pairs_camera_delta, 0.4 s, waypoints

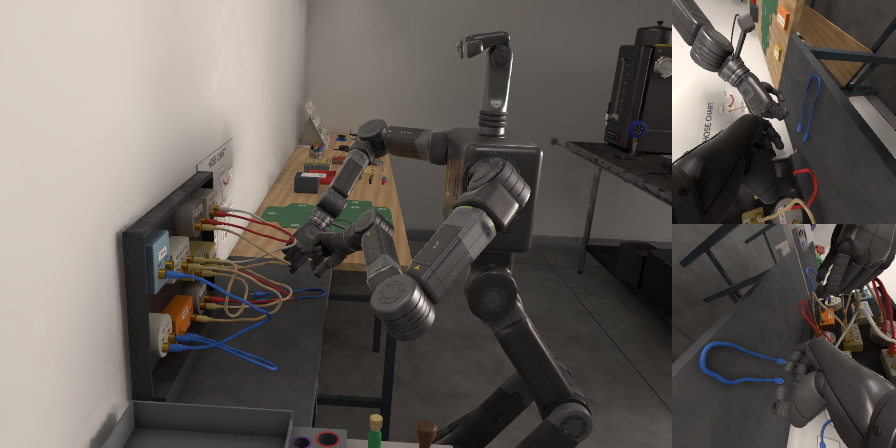R -123 129 1682, -56 77 31, -13 28 -95, 10, tips 18 29 106, 18 65 108, 7 44 74, -10 40 66, -22 39 60. L -63 121 1512, -74 67 8, 17 30 -94, 10, tips 18 -29 107, 18 -64 107, 6 -43 74, -10 -40 66, -21 -39 60. Base. Camera 1513, 4 -95 -29

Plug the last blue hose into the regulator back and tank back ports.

R: position x=-48 y=+9 z=-19 rotation rx=+0.0 ry=-26.7 rz=+4.4 grip=+1 thumb thumb_x=+0 thumb_y=+0 thumb_z=+1 index index_x=+0 index_y=+0 index_z=+0 middle middle_x=+0 middle_y=+0 middle_z=-1 ring ring_x=+0 ring_y=+0 ring_z=+0 little little_x=+0 little_y=+0 little_z=+0 | L: position x=-5 y=+3 z=+18 rotation rx=-0.3 ry=-2.0 rz=-0.4 grip=+1 thumb thumb_x=+0 thumb_y=+0 thumb_z=+0 index index_x=+0 index_y=+0 index_z=+0 middle middle_x=+0 middle_y=+0 middle_z=+0 ring ring_x=+0 ring_y=+0 ring_z=+0 little little_x=+0 little_y=+0 little_z=+0 | base forward=+0 left=+0 turn_left=+0.0
